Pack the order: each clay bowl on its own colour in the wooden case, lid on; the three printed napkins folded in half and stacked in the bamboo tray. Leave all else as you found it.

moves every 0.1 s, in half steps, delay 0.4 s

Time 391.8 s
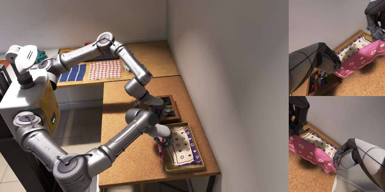C539 R512724432502600500600498508000t518546632i525561634m506562634r489559631e433669360 L509723476502600500400502492000t518453633i525440635m506442634r489446631e442648549

R520504503t500503499 L521504505t500494498
R519504505t500503499 L522502503t500494498
R519502505t500503499 L522504503t500494498
R520502503t500503499 L521504505t500494498
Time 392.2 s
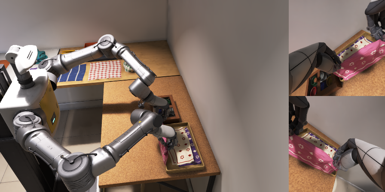C539 R517725433502600500600498508000t518546632i525561634m506562634r489559631e435671362 L514725476502600500400502492000t518453633i525440635m506442634r489446631e444651547

R522502503t500503499 L519502505t500494498
R522502503t500503499 L520502503t500494498
R519500505t500503499 L522502503t500494498
R519500505t500503499 L522502503t500494498
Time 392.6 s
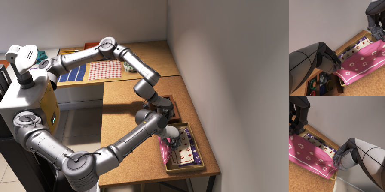C539 R522727433502600500600498508000t518546632i525561634m506562634r489559631e438672365 L519726477502600500400502492000t518453633i525440635m506442634r489446631e445654546

R522500503t500503499 L521502505t500494498
R520500503t500503499 L519502505t500494498
R518500505t500503499 L518500505t500494498
R514500504t500503499 L512500504t500494498
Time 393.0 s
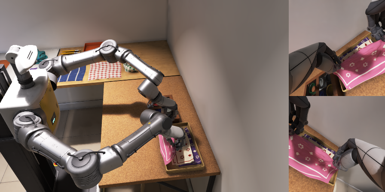C539 R527728434502600500600498508000t518546632i525561634m506562634r489559631e440674368 L525727477502600500400502492000t518453633i525440635m506442634r489446631e446657544

R508498503t500503499 L508500501t500494498
Rt500503499 Lt500494498
R500498502t500503499 Lt500494498
R498498502t500503499 Lt500494498
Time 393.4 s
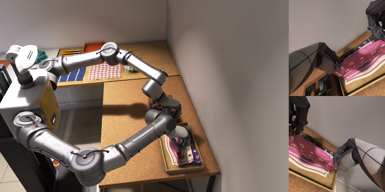C539 R532728434502600500600498508000t518546632i525561634m506562634r489559631e443675370 L529728478502600500400502492000t518453633i525440635m506442634r489446631e446660542

Rt500503499 L497498504t500494498
Rt500503499 Lt500494498
Rt500503499 Lt500494498
Rt500503499 Lt500494498
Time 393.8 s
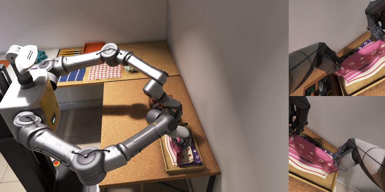C539 R533728434502600500600498508000t518546632i525561634m506562634r489559631e443675371 L530728478502600500400502492000t518453633i525440635m506442634r489446631e447661541

Rt500503499 Lt500494498
Rt500503499 Lt500494498
Rt500503499 Lt500494498
Rt500503499 Lt500494498
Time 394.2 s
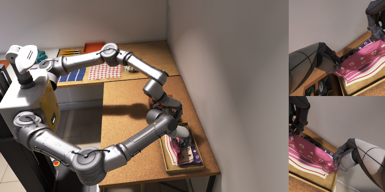C539 R533728434502600500600498508000t518546632i525561634m506562634r489559631e443675371 L530728478502600500400502492000t518453633i525440635m506442634r489446631e447661541

Rt500503499 Lt500494498
Rt500503499 Lt500494498
Rt500503499 Lt500494498
R496494501t500503499 L494496501t500494498
R494492501t500503499 L492496501t500494498
R490490501t500503499 L492494501t500494498
